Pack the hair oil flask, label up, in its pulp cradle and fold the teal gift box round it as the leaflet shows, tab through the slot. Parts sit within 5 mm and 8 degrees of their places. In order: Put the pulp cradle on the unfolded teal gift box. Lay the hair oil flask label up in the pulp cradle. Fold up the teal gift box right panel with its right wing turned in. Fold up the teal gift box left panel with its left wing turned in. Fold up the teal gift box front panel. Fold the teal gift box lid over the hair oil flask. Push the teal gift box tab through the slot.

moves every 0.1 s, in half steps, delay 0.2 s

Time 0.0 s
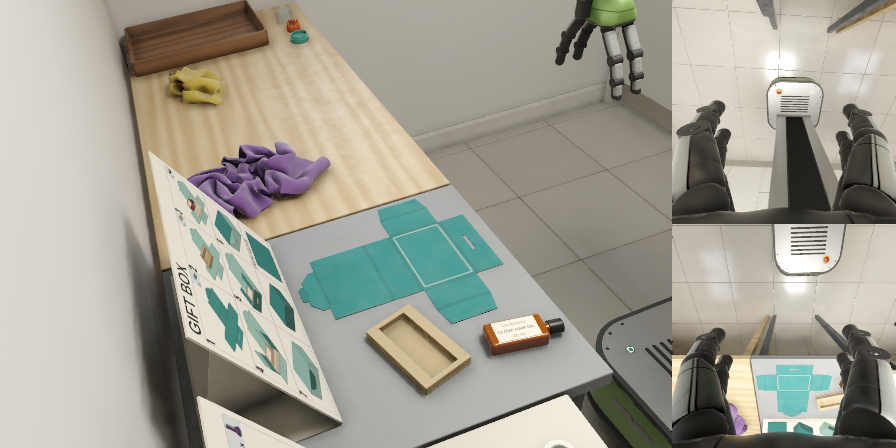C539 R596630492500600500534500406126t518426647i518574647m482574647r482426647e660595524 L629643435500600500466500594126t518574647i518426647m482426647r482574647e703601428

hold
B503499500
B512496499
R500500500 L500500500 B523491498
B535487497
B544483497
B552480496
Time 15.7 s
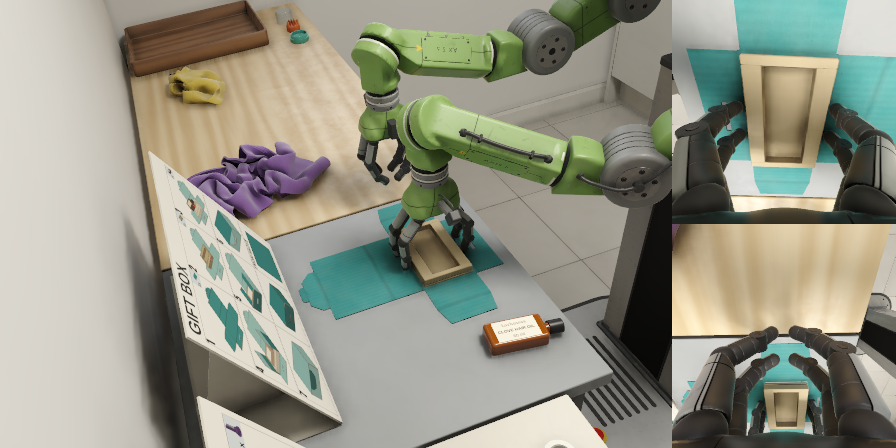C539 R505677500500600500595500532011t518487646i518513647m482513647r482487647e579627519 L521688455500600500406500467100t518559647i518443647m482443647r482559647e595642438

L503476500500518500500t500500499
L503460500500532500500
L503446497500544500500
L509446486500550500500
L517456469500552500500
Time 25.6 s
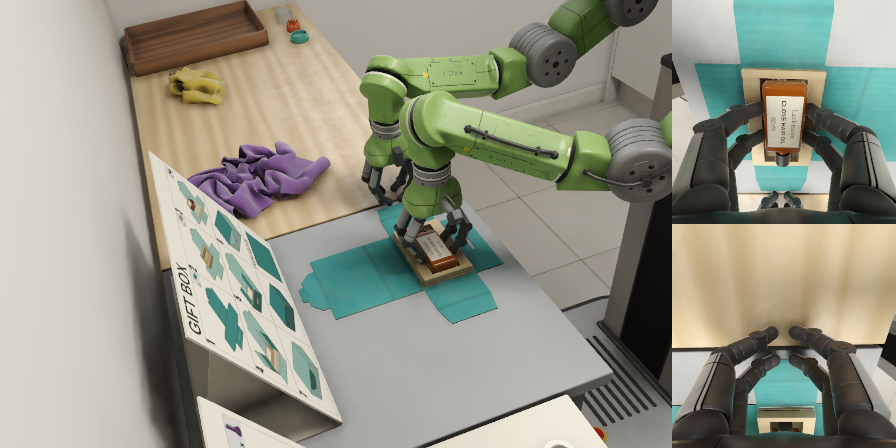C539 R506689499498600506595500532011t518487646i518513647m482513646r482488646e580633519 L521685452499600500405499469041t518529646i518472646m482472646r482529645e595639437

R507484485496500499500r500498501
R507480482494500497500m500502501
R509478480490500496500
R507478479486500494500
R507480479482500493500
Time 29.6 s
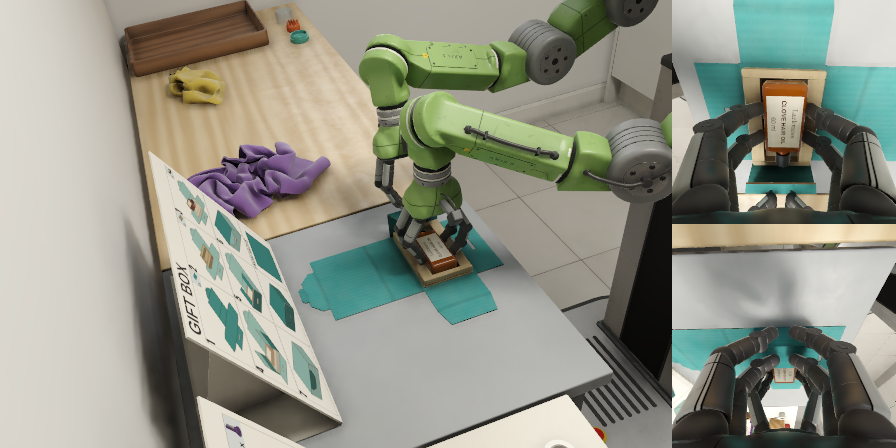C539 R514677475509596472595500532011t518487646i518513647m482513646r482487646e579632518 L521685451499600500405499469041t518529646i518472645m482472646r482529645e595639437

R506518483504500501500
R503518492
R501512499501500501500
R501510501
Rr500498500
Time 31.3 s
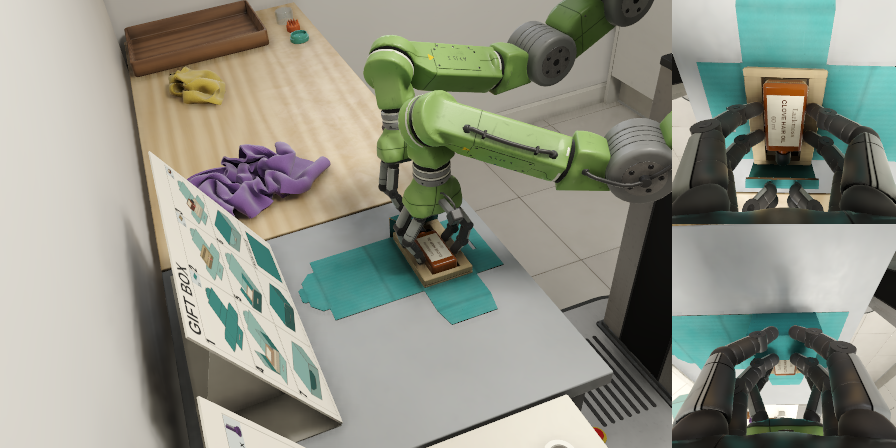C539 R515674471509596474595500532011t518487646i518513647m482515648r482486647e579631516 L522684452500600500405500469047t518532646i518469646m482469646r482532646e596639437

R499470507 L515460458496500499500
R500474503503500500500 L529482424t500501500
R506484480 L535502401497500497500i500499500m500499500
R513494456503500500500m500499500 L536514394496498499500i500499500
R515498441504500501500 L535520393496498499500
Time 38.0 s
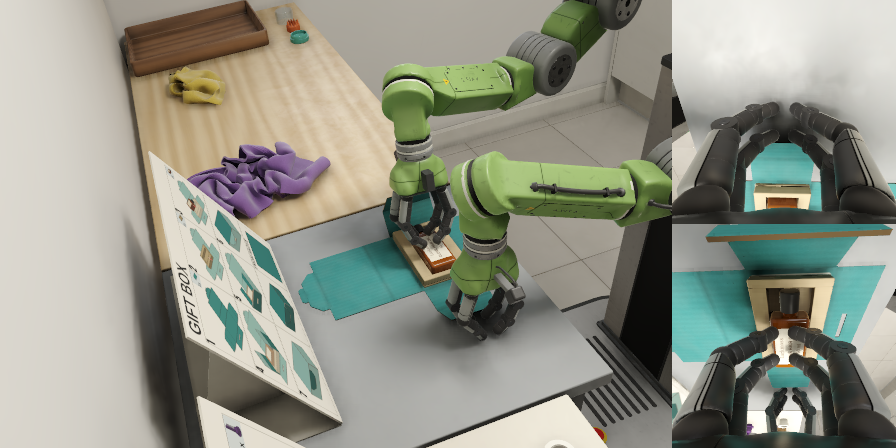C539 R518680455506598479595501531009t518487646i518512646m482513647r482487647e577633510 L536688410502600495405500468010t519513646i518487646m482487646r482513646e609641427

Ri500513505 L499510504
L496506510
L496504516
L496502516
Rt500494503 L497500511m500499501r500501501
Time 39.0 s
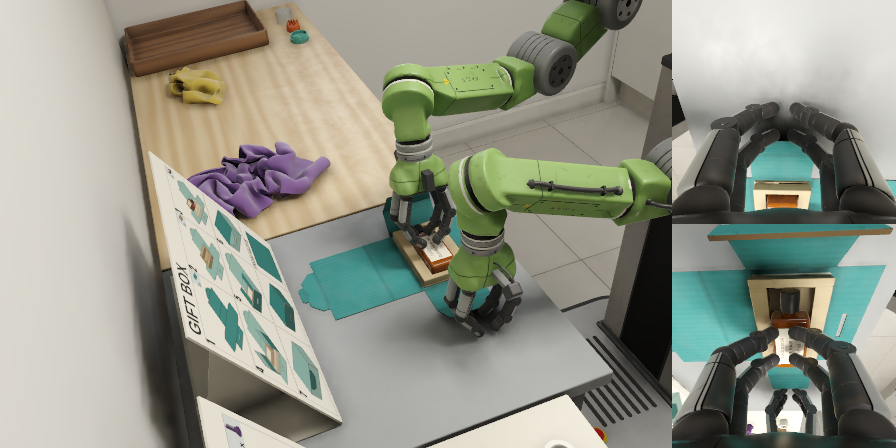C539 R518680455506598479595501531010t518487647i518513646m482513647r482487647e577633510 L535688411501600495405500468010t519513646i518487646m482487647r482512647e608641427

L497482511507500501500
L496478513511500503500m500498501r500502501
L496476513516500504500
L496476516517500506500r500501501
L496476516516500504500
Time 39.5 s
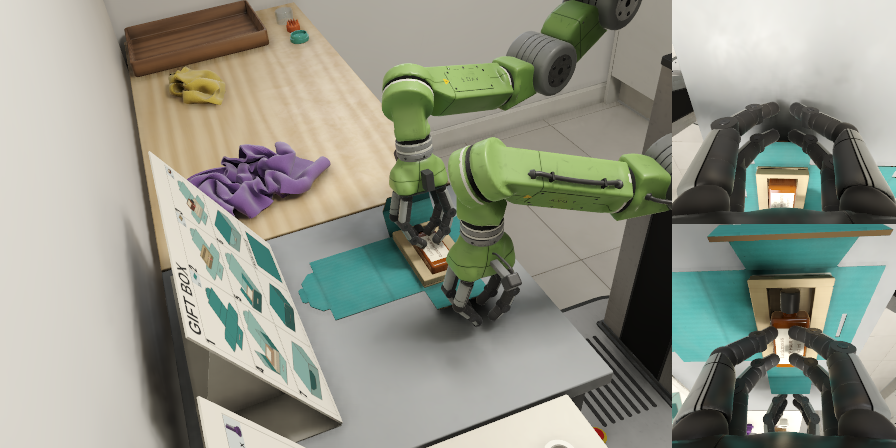C539 R518680455506598479595501531011t518486647i518513646m482513647r482487647e577633510 L534684414500600499405500468010t519513646i518487646m482487646r482513646e608639427

L494478514511500503500
L499486501
Ri500514505 L506500483496500499500
Rt500499501 L510516470489500494500m500500499r500499499
Rt500505499i500515505 L510532468483500494500m500501499
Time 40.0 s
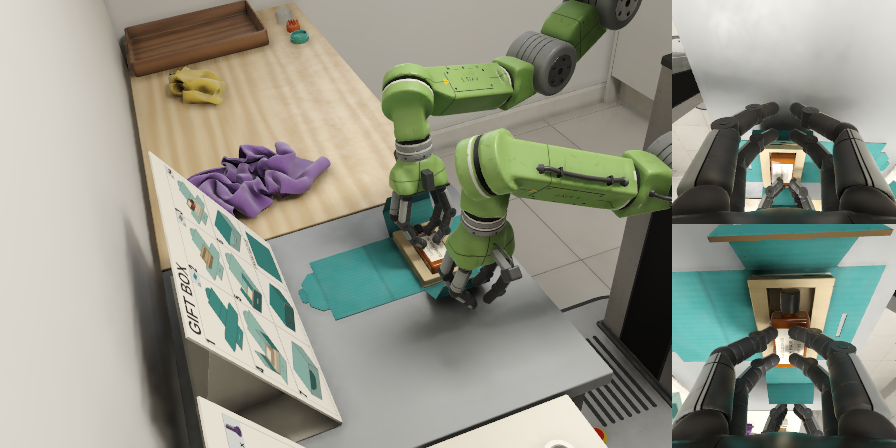C539 R518680455506598479595501531013t518484648i518513646m482513647r482487647e577633510 L533678417496599510405500468010t519513646i518487646m482486647r482514647e608638426

Rt500505498 L509540475484500496500
Rt500504498 L506540489487500496500
L501532496489500497500
Ri500515505 L500520500
L499508501496500499500
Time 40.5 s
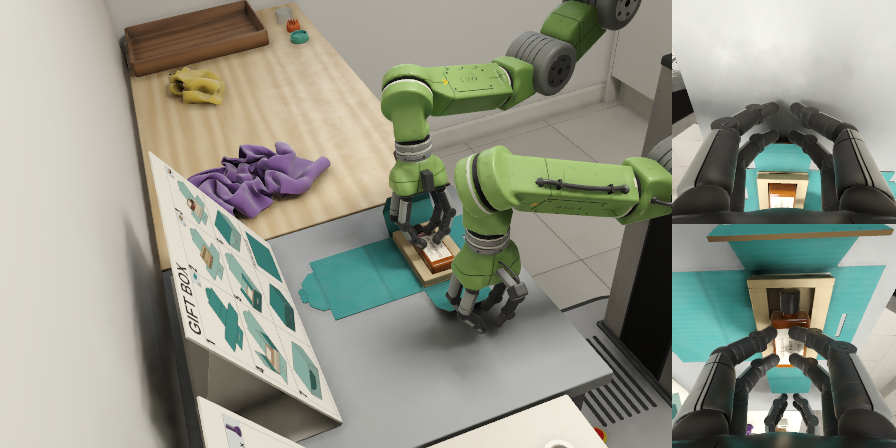C539 R518680455506598479595501531011t518486647i518513646m482513647r482487647e577633510 L536686410501600499405500468010t519513646i518487646m482486647r482513646e609640426

Ri500515505
Rt500501500
hold
hold
L499496507503500503500
Rt500502499i500515506 L497490514506500503500
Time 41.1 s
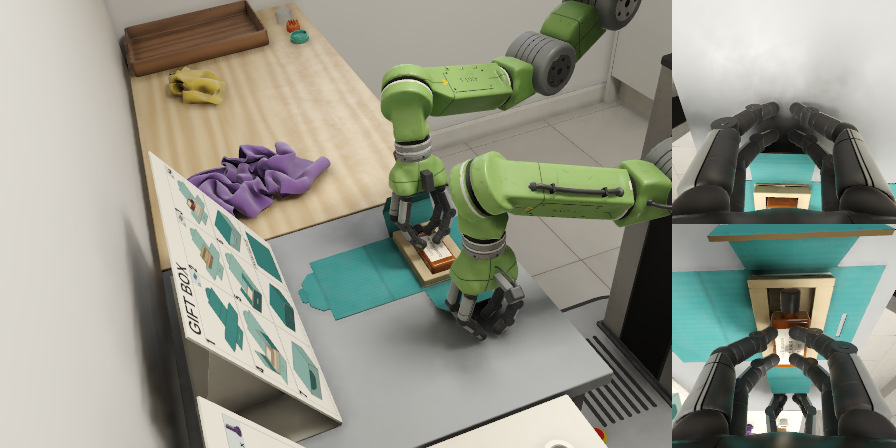C539 R518680455506598479595501532011t518486647i518513646m482513647r482487647e577633510 L536688410502600495405500468010t519513646i518487646m482486647r482513646e608641427

L496480518511500503500
L494470520516500504500
L493466524520500506500
L488466531521500507500
L488470537521500507500
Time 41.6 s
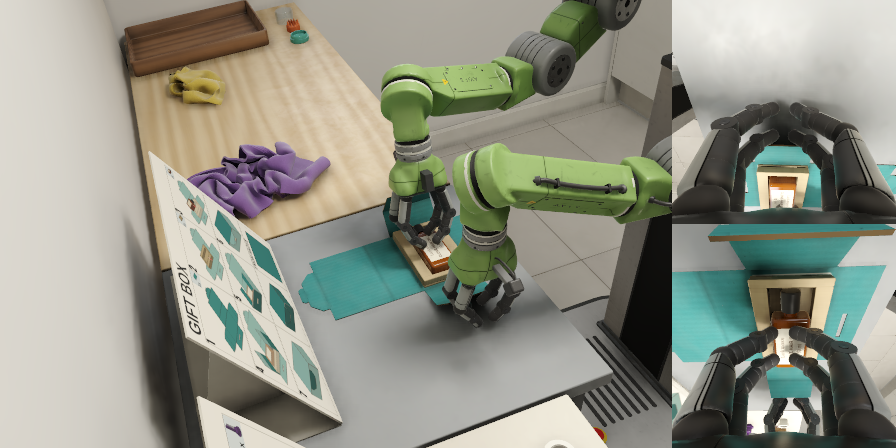C539 R518680455506598479595501532011t518487647i518513646m482513647r482487647e577633510 L534683414498600506405500468010t519513646i518487646m482487646r482513646e608639426

L488476539520500506500
L487484544520500506500r500500501
L483490548520500506500
L482494551516500504500
L484498552508500503500
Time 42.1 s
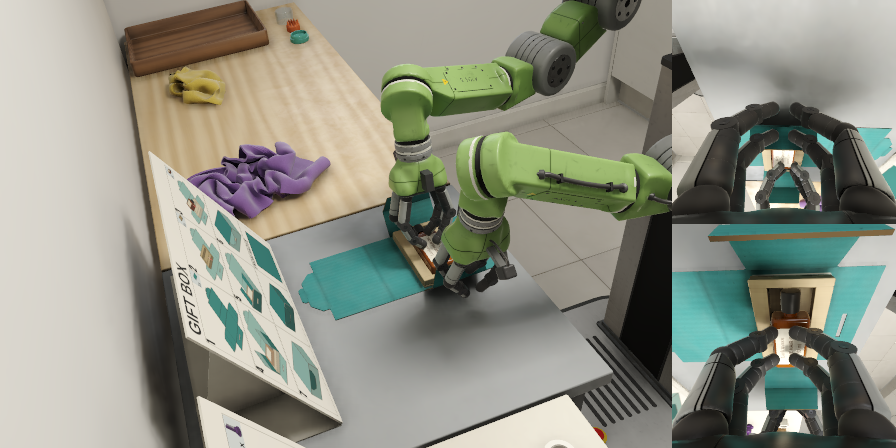C539 R518680455506598479595501532011t518486647i518513646m482513647r482487647e577633510 L530677425492597523405500468010t519513646i518487646m482487646r482513647e607640426

L484502549
L485506545
Ri500515506 L488510537500500500500
L491516531496500499500r500502500
Rt501502499 L494522520
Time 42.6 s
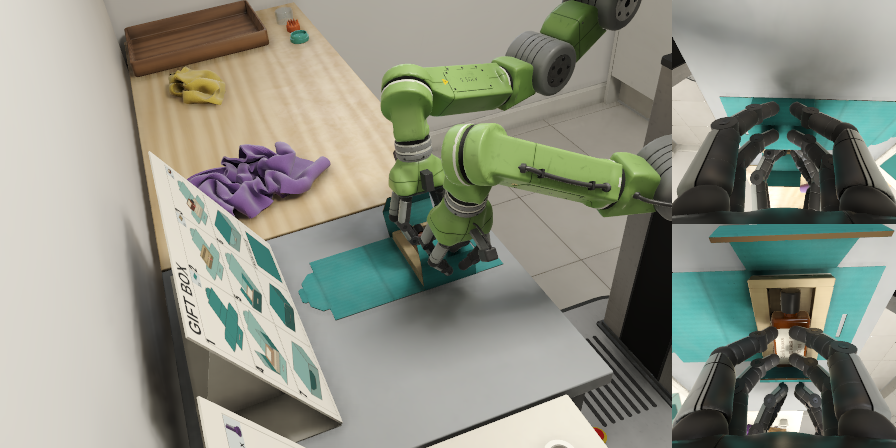C539 R518680455506598479595501532011t518487647i518513646m482513647r482487647e577633510 L527677436491596527405500468010t519513646i518487646m482487646r482512646e605641428

L498520510
L500512503
Lr500502501
Rt499499501i500516506 L501504499499500499500m500499501
L500500497
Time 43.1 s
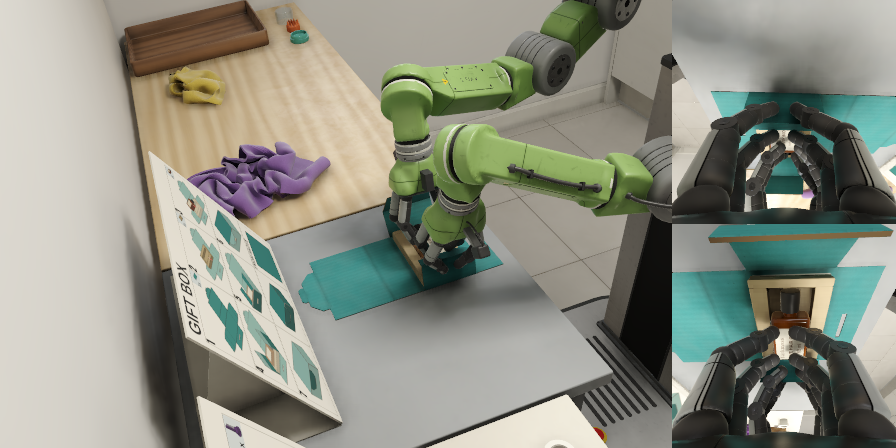C539 R518680455506598479595501532009t519488646i518513646m482513647r482487647e577633510 L526681440491596525405500468010t519513646i518487646m482487646r482513646e604642429

L501484493500500500500
Rt500499500 L504464487501500501500
L506448483
L506442483500498500500r500499500
L516450487497490497500
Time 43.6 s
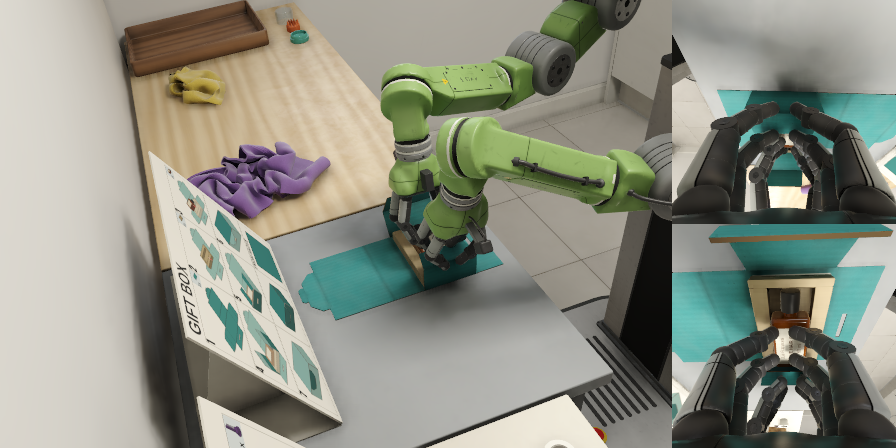C539 R518680455506598479595501531010t518487647i518513647m482513647r482487647e577633510 L526676438491596525405500468010t519513646i518487646m482487647r482514647e604641429

L528460492496480493500
Re506512506 L547474499496466490500e542478506
Re506514506 L558486505496454490500e559482509
Ri500517505 L562494509496450490500
L559498512494450489500
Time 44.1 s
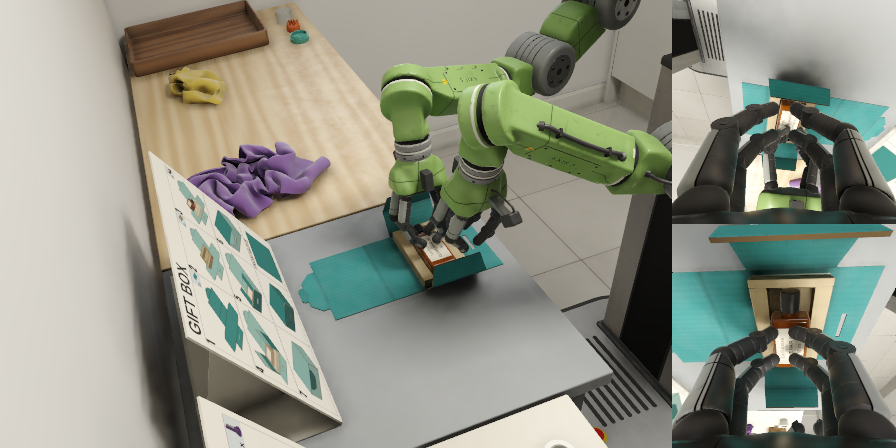C539 R518680455506598479595500531010t519487647i518513647m482513647r482487647e577633510 L534665436491597521413502451010t519513646i518487646m482486647r482513647e608635429

L554502518494450489500
L546506525494448489500
L539510534494448489500
L532514541496450490500
L526518550497450489500
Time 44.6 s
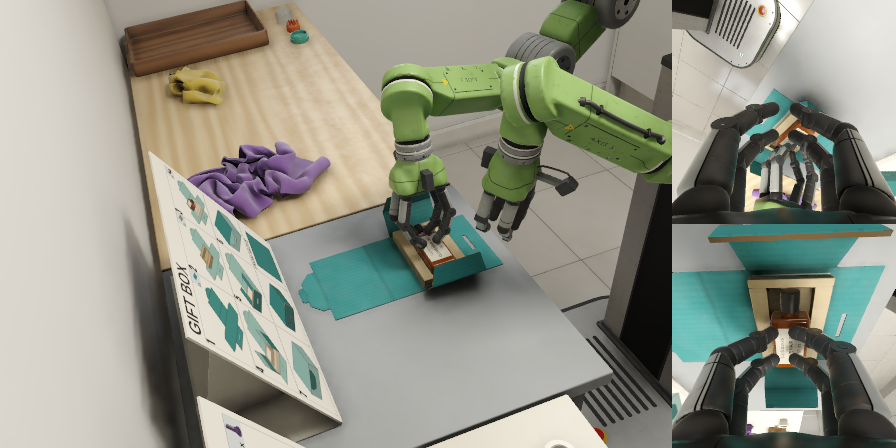C539 R518680455506598479595501532010t519487646i518513646m482513647r482487647e577633510 L548665440491599512445505417010t519513646i518487646m482486647r482513647e622636431

L522522554497450489500
L516526551494450489500
L511530545496450490500
L504536535496450490500
L501540527496448490500
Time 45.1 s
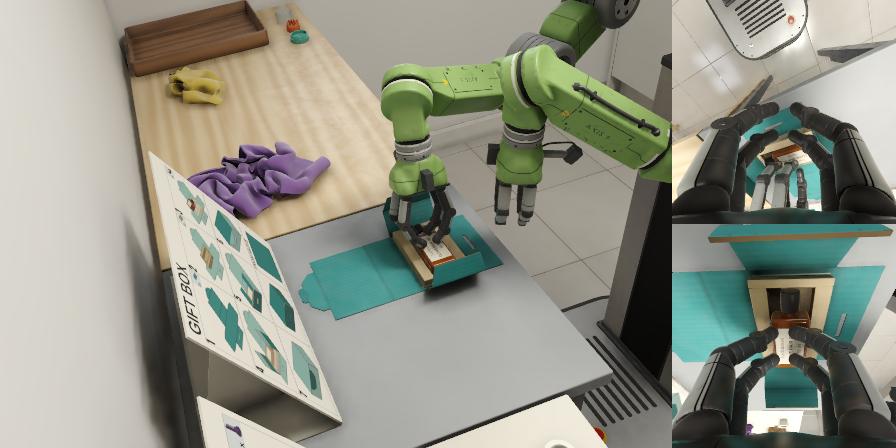C539 R518680455506598479595501532010t519487646i518513646m482513647r482487647e577633510 L554672454497600504493504400010t519513646i518487646m482486647r482513647e624640432

L497542517497450491500
Rt500500501 L496542510497456491500
Ri500518506 L496528504499474496500
L499510501500490497500
hold
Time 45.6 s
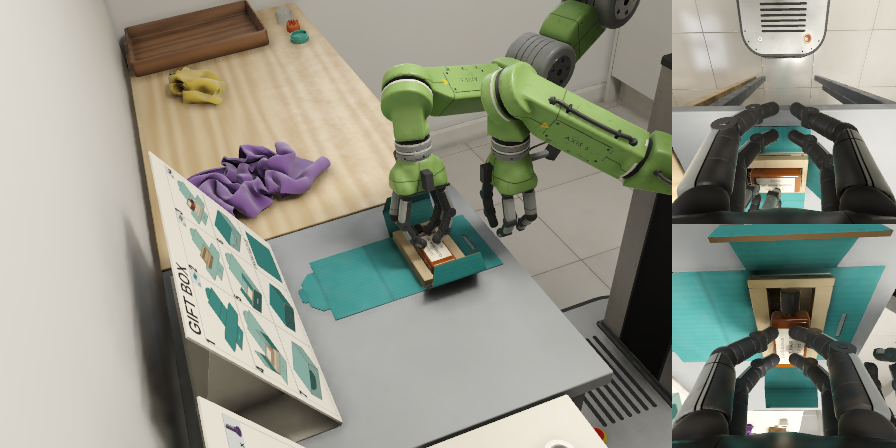C539 R518680455506598479595501531010t519487647i518513647m482513647r482487647e577634510 L554681458503600501530499405010t519513646i518487646m482486647r482513647e621644433

Ri500517505 Le514464494
hold
Rt500499500
Rt500498500 L500504500
L497520500
L497536500e504516499
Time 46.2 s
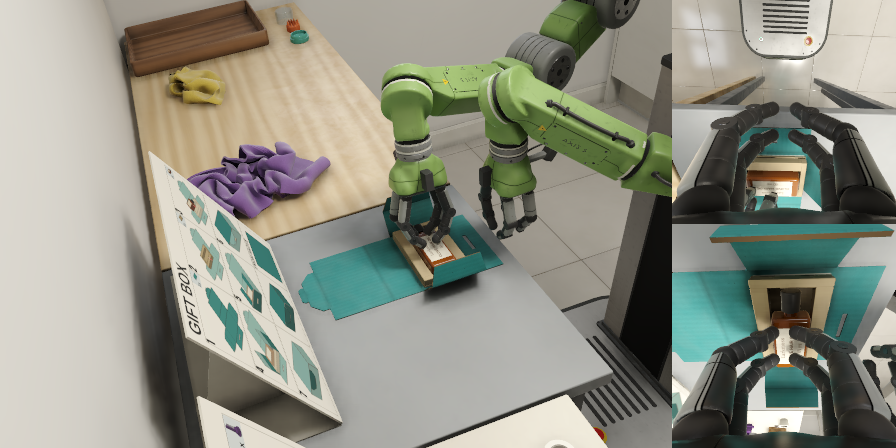C539 R518680455506598479595501532010t519488647i518514647m482513647r482487647e577634510 L554682458504600501532500405010t519513646i518487646m482486647r482513647e620645434

L496536499e507510496
L497528500
L493516499
L489506497
L489502494
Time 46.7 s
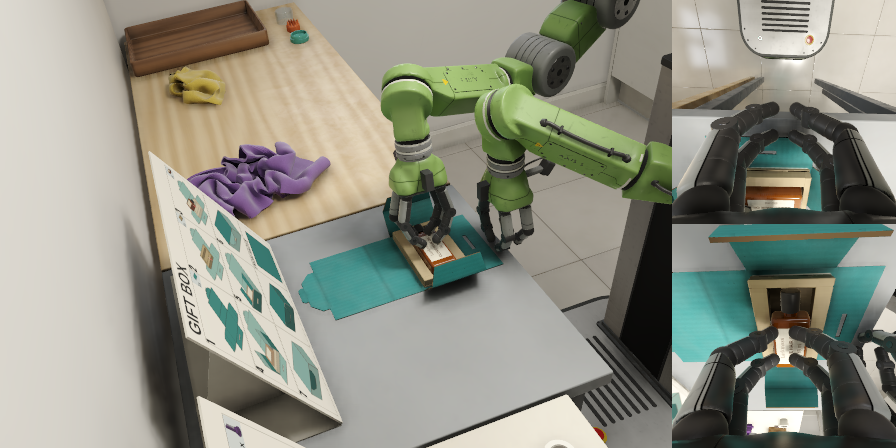C539 R518680455506598479595501531011t519487647i518513646m482513647r482487647e577634510 L553689458504600501532500405010t519513646i518487646m482487647r482513647e621647433

L490502496
L490498496500500503500
L490494496r500501500
L492490497499500504500
L492486497497498506500m500499500
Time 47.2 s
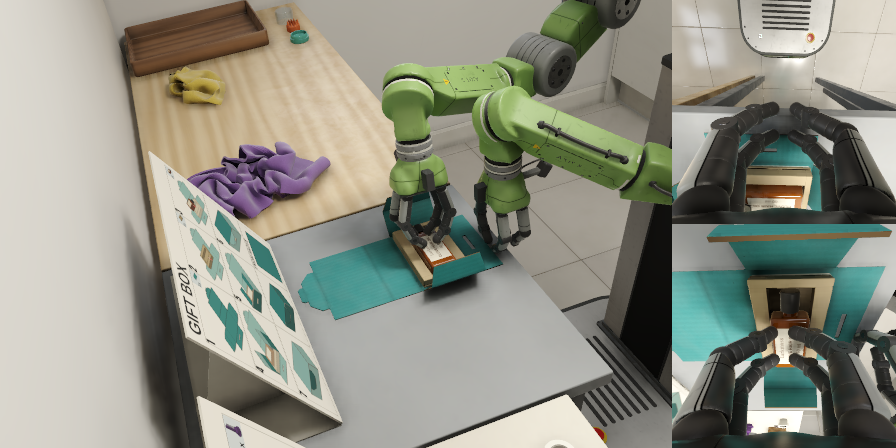C539 R518680455506598479595501532010t519486647i518513646m482513647r482487647e577634510 L552689458503600501532500405010t519513646i518487646m482487647r482513647e620648434

L492482497499498507500
L489480497497500508500
Ri500519506 L487478496496500510500
Rt499500501 L483476494496500510500
L479476493497500511500
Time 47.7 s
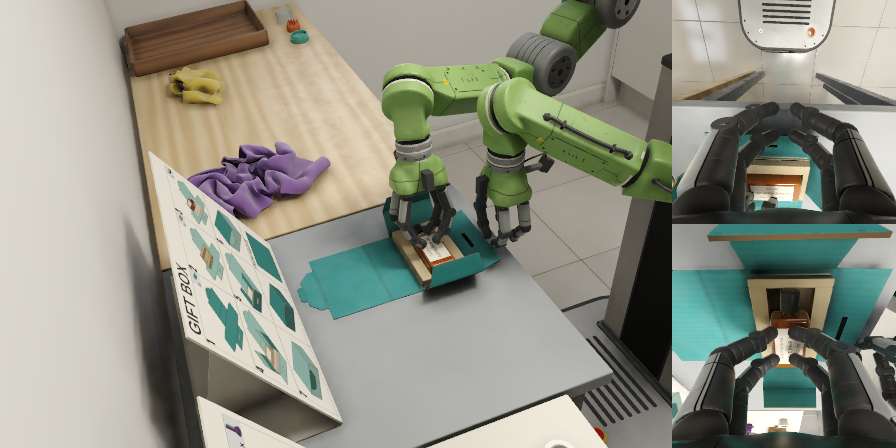C539 R518680455506598479595501532010t519486647i518512646m482513647r482487647e577634510 L551685457498600499532500405010t519513646i518487646m482488646r482514647e621647433

Rt499501500 L475478491496498513500
Ri500520505 L473482490496498513500m500497501
L470486490494500511500
Rt501500500 L469490488494500511500
L470494490497500511500
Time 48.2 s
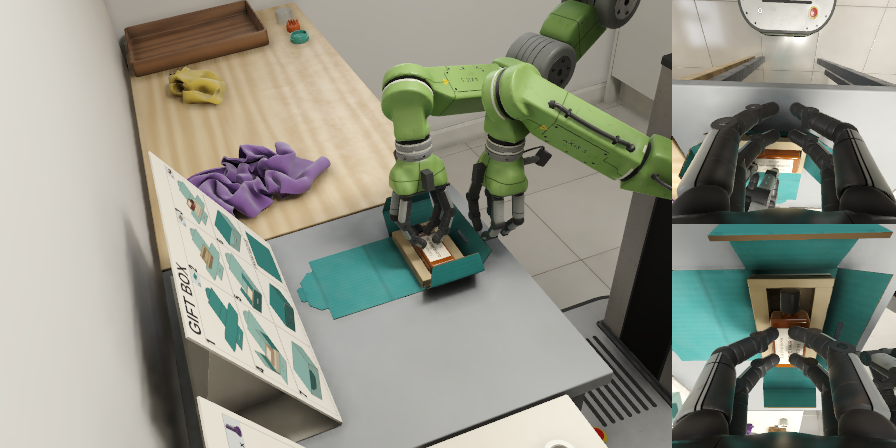C539 R518680455506598479595501532009t518487647i518513646m482513647r482487647e577634510 L546680456489599497532500405010t519513646i518487646m482488646r482513646e620647434

Rt501499500 L473500490497500511500m500497501
L475502491497500508500
L479504493496498507500
Ri500520506 L484506496497500506500m500498501
L490504498499500504500
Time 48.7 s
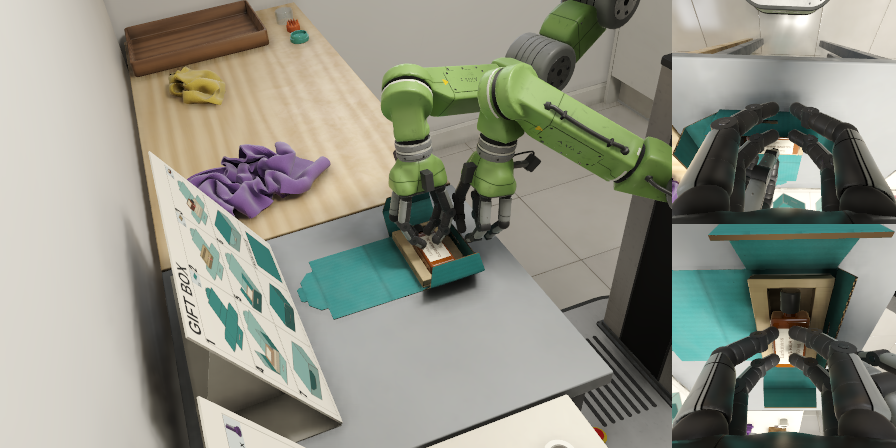C539 R518680455506598479595501532010t518487646i518513646m482513647r482487647e577634510 L539679453481598494532500405010t519513646i518487646m482486646r482513646e618648434

Rt500498501 L494502497500500503500
L496502499m500499501
hold
hold
hold
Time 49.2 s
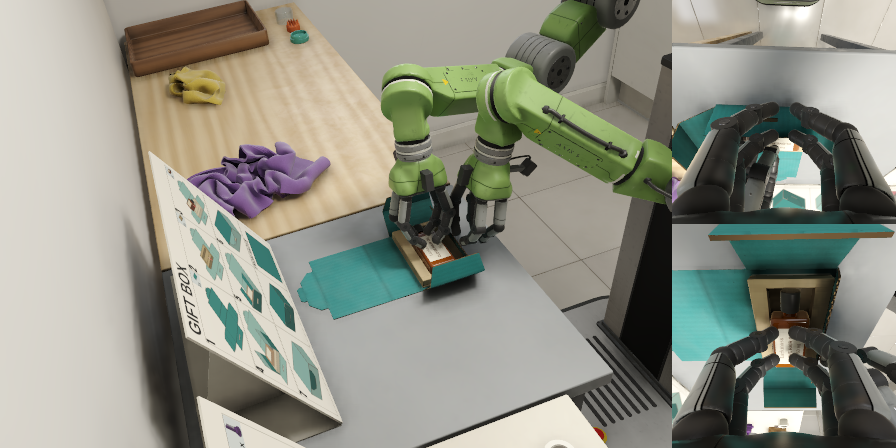C539 R518680455506598479595501532010t518487646i518513646m482513647r482487647e577634510 L537680453478597493532500405010t519513646i518487646m482486646r482513646e618649434

Ri500521506 L503492500500500503500t500506500i500494500m500492501r500506500
R506516503 L507484501499500504500t500512500i500488500m500484501r500512500
R506496503497500497500 L508478503497500506500t500516500i500483500m500477500r500516500
R499474504496500496500 L507478501497498508500t500518500i500481500m500474499r500518500
R469466505493500496500 L504478501501498516500t500518500i500481500m500479498r500519500e521500493
R433470504490500498500t500501500i500493498 L499478501504498521500t500518500i500481500m500485499r500519500e530500488
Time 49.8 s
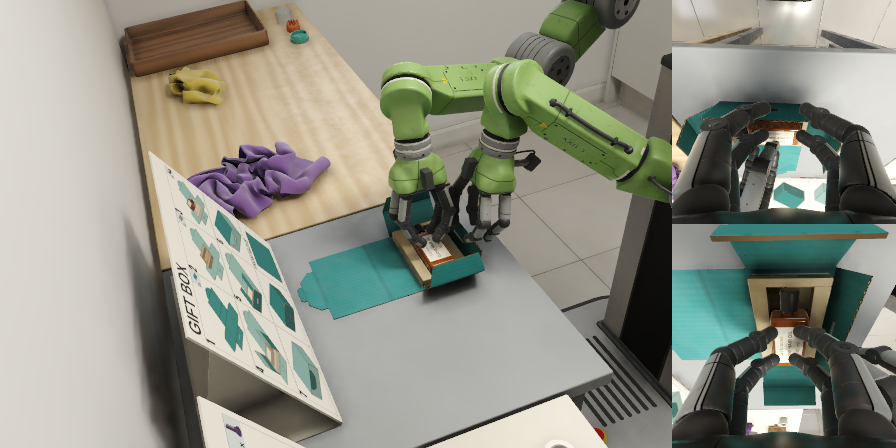C539 R518679455507597478595500532022t518486647i518524651m482513647r482487647e577633510 L538676453475596491532500405037t518527646i518474646m482470647r482526647e619649434

R409488502492500497500i500483496 L496476499504498524500t500518500i500481500m500487500r500519500e531506489
R398506502493500499500i500483495 L493476499503498525500t500518500i500481500m500486501r500519500
R400522500493500499500i500489497 L493478499503498525500t500516500i500481500m500484500r500519500
R410534496492500500500i500495498 L493478499503498525500t500518500i500481500m500483500r500519500
R429548491493500501500 L493478499503498525500t500514501i500483500m500484500r500517500
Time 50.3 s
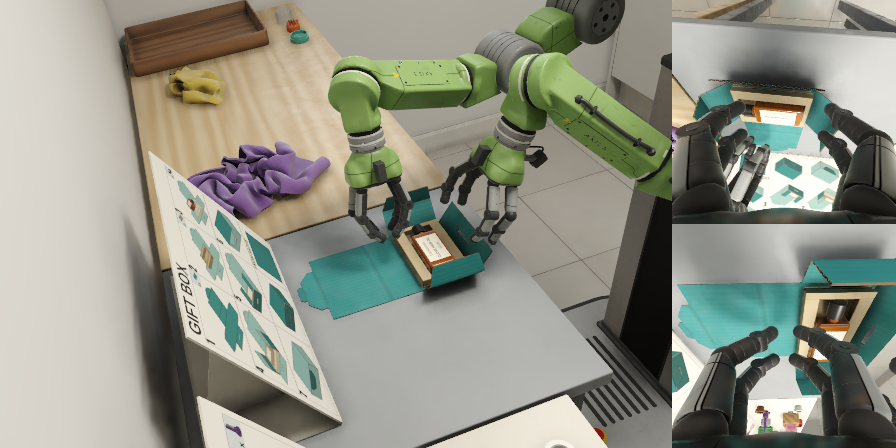C539 R498676455510595472595499532014t518487647i518517648m482513647r482487647e562629507 L537670453457590493533509406093t519555647i518446647m482445647r482554647e626650432

R451554490494502503500 L493478499504498527500
R473548493496502501500 L494478497505498526500t500505500
R492534497 L496480499504498524500t500504499m500499500r500501500
R501520501e500500500 L497486500501498516500t500502499
hold
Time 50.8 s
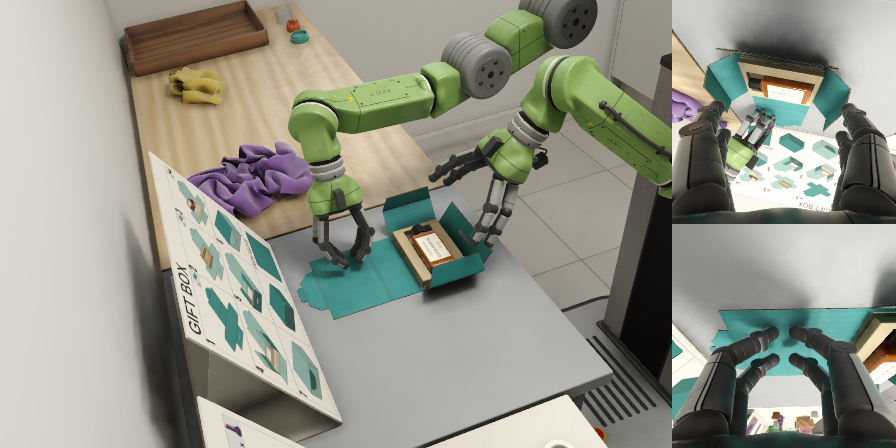C539 R484687453512594467595499532009t518488646i518514647m482513647r482487647e548627503 L534664452438578495532519407126t519573647i518426647m482426647r482574647e634652428

hold
Rt500498501i500499501
hold
Rt500497501
Lt500501499i500499499m500498499r500502499
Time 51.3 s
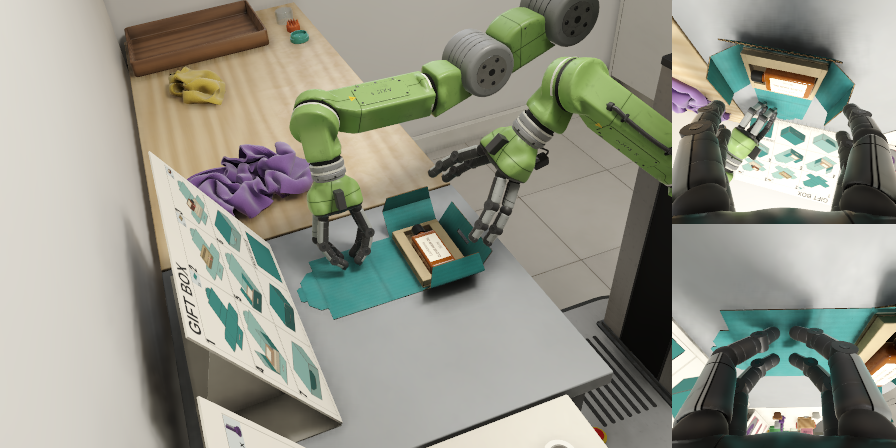C539 R484687453511594467595500531010t518488646i518514646m482513647r482487647e548626503 L534663452434575494532521407126t519574647i518426647m482426647r482574647e636652427

Rt501496501 Lt500509495i500491495m500491495r500509495
Lt500518488i500481489m500481489r500519489
Lt500524483i500475484m500476484r500524484
Lt500518486i500479486m500480486r500521486
Lt500510491
Ri500499502
Rt501496502
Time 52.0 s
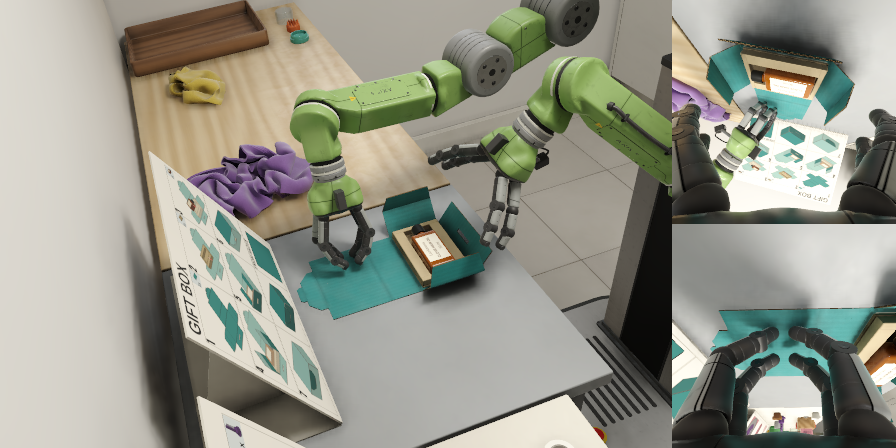C539 R484687453511594467595500531010t518487646i518513646m482513647r482487647e548626503 L534663452434575494531521407126t519598631i518402633m482403633r482597633e636652427

Lm500499499
Ri500500502 L493510496
L482528490503500500500
L472544486504502501500
L468554484506502503500
L475552488
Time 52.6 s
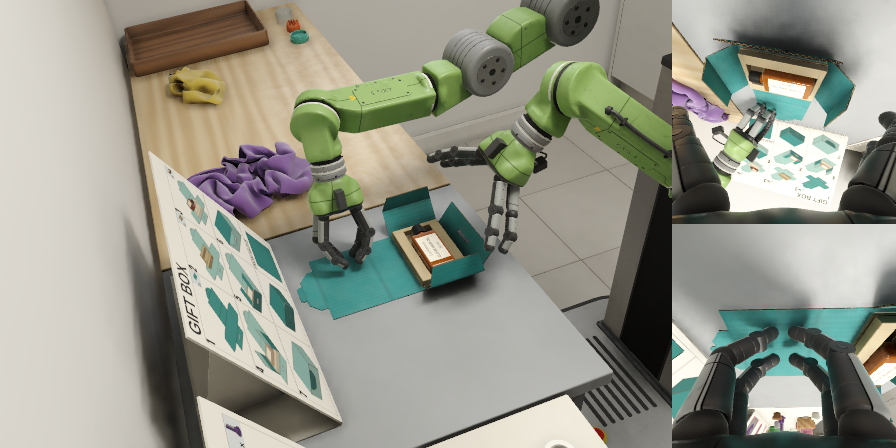C539 R484687453511594467595500531010t519487647i518512647m482513647r482487647e548626503 L532665451434575495532521408126t519601627i518397629m482399629r482603629e636652427

Ri500501502 L484544498
Ri500501502 L490524515
Ri500501502 L487502535
Rt500496501i500501501 L484490547
Ri500502501 L484494549499502499500
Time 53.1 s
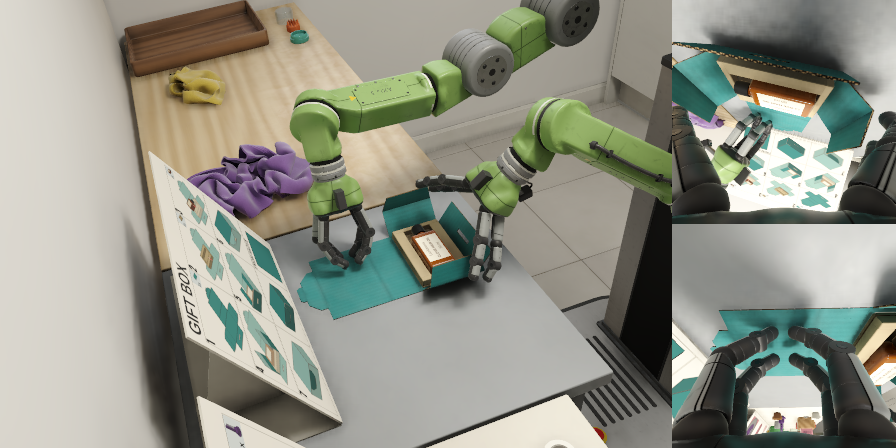C539 R484687453511594467595500531010t519487647i518512647m482513647r482487647e548626503 L527676450433574497531524408126t519601627i518397629m482399629r482603629e637654427

L485508542490502496500
L487522532479500493500
Rt500496502 L491530523470500490500
L496534516466500488500
L497528508475500491500
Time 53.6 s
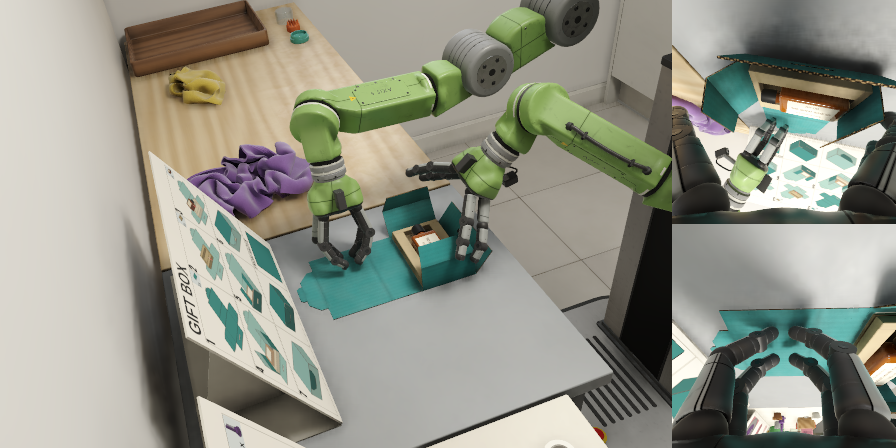C539 R484687453511594467595500531010t519487646i518513646m482513647r482487647e548626503 L523677461435576491531516406126t518601627i518397629m482399629r482603629e628654431

L500518500493500499500
L501514493508500503500
L502510487516500504500
L506506480516500504500
L509500472511500503500
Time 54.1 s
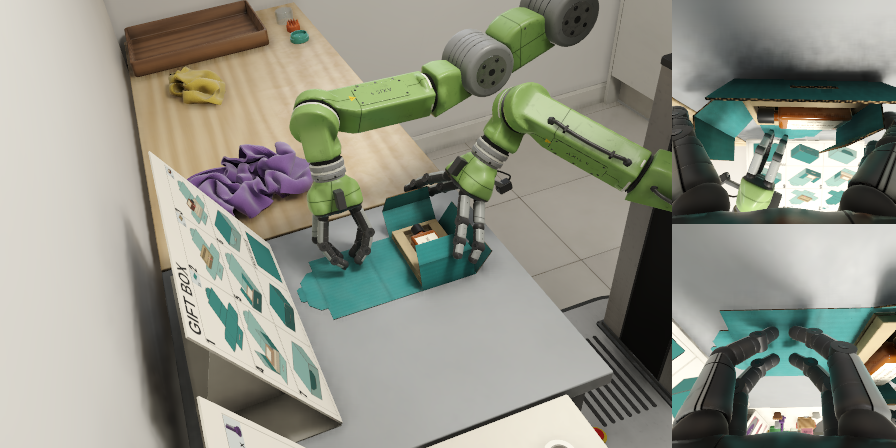C539 R484687453511594467595500531010t519487646i518513646m482513647r482487647e548626503 L523684462438576481531502405126t518601627i518397629m482399629r482603629e625654433

L512498461507500501500i500501499
L513500453i500502500
Rt500495503i500502502 L512504458497500500500
L506506475493500499500
L500510492489500497500i500497497
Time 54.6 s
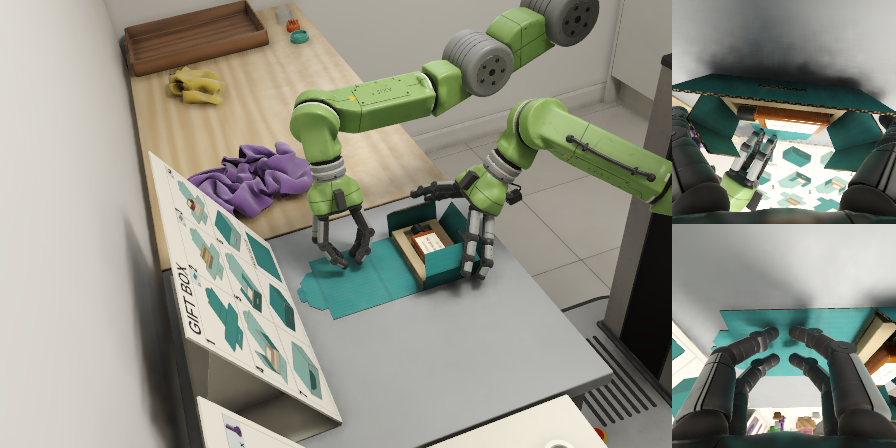C539 R484687453511594467595500531010t519487646i518513646m482513647r482487647e548626503 L526684454437576487531510405126t518601627i518399629m482399629r482603629e632654429

R504520501i500501502 L499514504486500494500
Rt500494502 L494512517487500496500i500496496
L488508531i500495495r500499499
L487504530i500494495
L493502515i500493494
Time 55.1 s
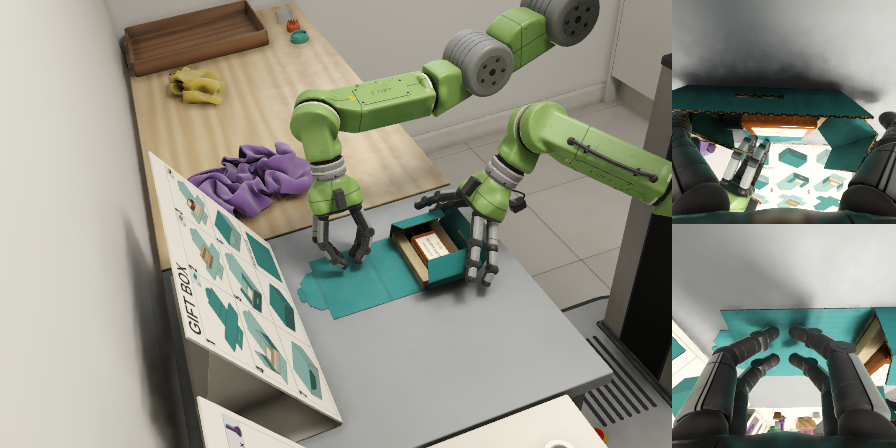C539 R484687453510594467595501531010t519488647i518513647m482513647r482487647e548626503 L526686452439577481530501405126t518601627i518401631m482399629r482603629e631654429

Rt499494502 Li500492493r500501499
Lr500503497
Rt500494501i500502501 Li500493494r500504497
Rt500494501 Lr500504497
hold
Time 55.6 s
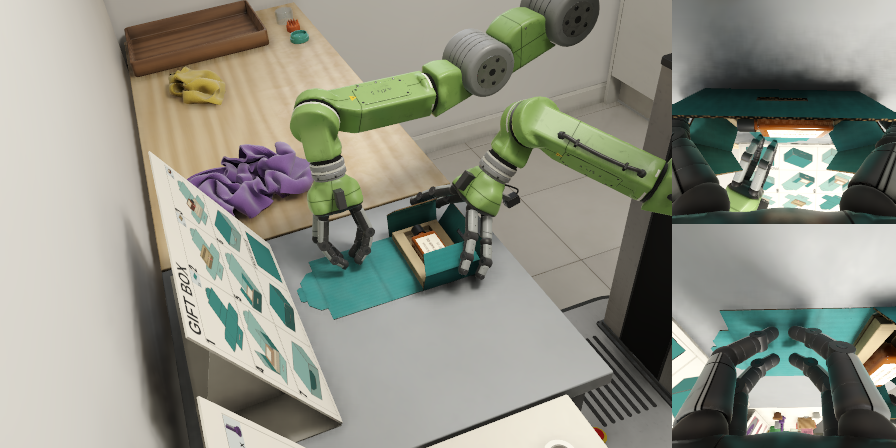C539 R484687453510594467595500531010t518487647i518513647m482513647r482487647e548626503 L525686456439577480531500405126t518601627i518399629m482399629r482600630e628655431

L497502500i500501500r500503497
Li500502501
Ri500503502 Li500502501
Rt501495502 Li500499499
hold
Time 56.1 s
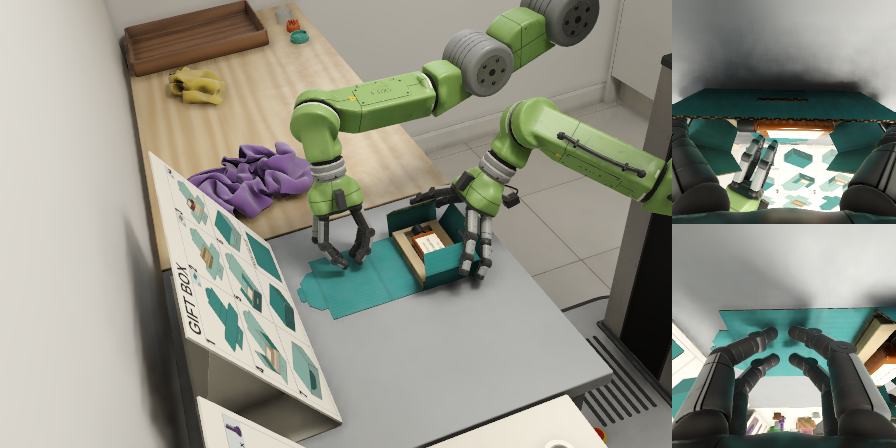C539 R484687453511594467595500531011t518486646i518513646m482513647r482487647e548626503 L525686456439577480531500405126t518601627i518399629m482399629r482602629e628655431

Lt500497502i500499500m500503502r500498501
Lt500491507i500501500m500510505r500491505
Rt501496502 Lt500488510i500501500m500513508r500501500
Lt500488510i500500499m500513508r500503498
Lt500489509i500497498m500499500
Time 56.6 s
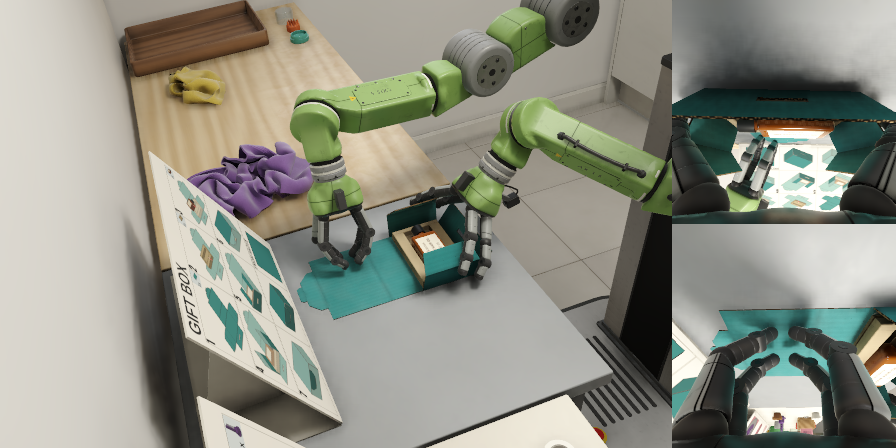C539 R484687453511594467595500531011t518486646i518513646m482513647r482487647e548626503 L525686456439577480531500405126t518596631i518399629m482405633r482596632e628655431

L497500500t500500499i500504503m500503501r500493504
R503516503i500503503 Lt500501498i500508506m500506503r500490507
R500502506 L499500501500500500500t500501498i500509506r500491506
R496488513 L500498500t500495503i500509505m500508505r500491505
R480486534496500499500 Li500504502m500506503r500493503
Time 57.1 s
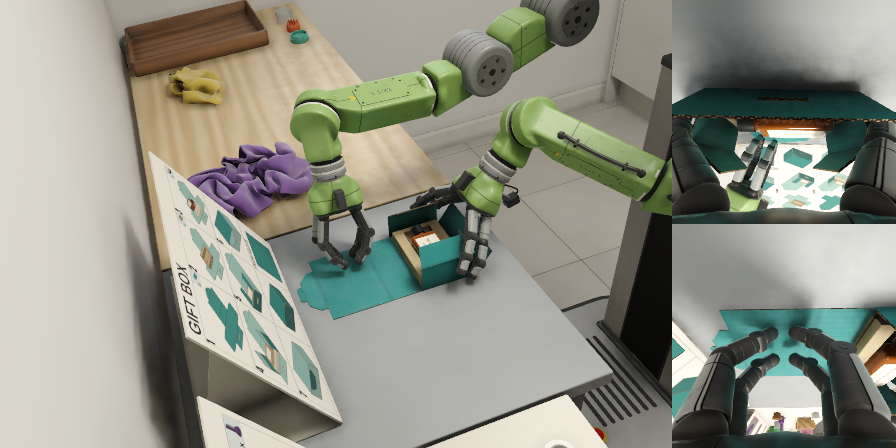C539 R484687453510594467595500532011t518487647i518513646m482513647r482487647e548626503 L525686456439577480531500405126t519589636i518404633m482412637r482595633e628655431

R463488553t500502499i500500499 Lt500495504m500505503
R455494566493500499500t499504499i500498498 L504498501t500496502i500506502m500504502r500495502
R455498563493502499500i500498498e463490528 L504498501t500496502i500507503m500504502r500495502e500498500
R463508548t500502499 L503498500t500495502i500508504m500506503r500494503e499502501
R471514528 L503498500t500496502i500507503m500507503r500494503
